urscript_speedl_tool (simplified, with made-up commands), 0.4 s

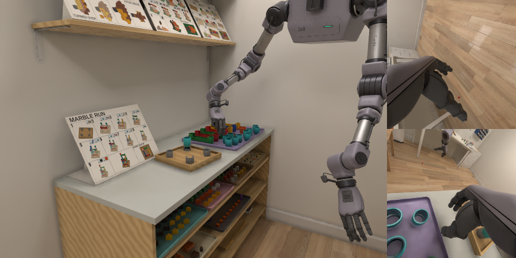R 148 384 1477, -1 100 0, 17 0 -98, 50, tips 15 14 124, 23 80 125, 5 79 125, -11 40 66, -27 38 59. L 575 563 848, 54 84 -4, 53 -31 79, 96, tips 15 12 123, 26 -105 124, 5 -106 125, -16 -106 122, -40 -102 103. Base. Camera 1224, 0 24 97, 100 0 0

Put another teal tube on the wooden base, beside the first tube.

right: speedl(in_tool([0.114, -0.032, 0.019, 0.00, 0.00, -0.11]), a=5)
right: rq_move(121)
right: set_thumb([0.000, 0.000, 0.000])
right: set_index([0.000, 0.000, 0.000])
right: set_middle([0.000, 0.000, 0.000])
right: set_ring([0.000, 0.000, 0.000])
right: set_little([0.000, 0.000, 0.000])
left: speedl(in_tool([0.000, 0.000, 0.000, 0.00, 0.00, 0.00]), a=5)
left: rq_move(0)
left: set_thumb([0.000, 0.000, 0.000])
left: set_index([0.000, 0.000, 0.000])
left: set_middle([0.000, 0.000, 0.000])
left: set_ring([0.000, 0.000, 0.000])
left: set_little([0.000, 0.000, 0.000])
set_base([0.000, 0.000, 0.000])
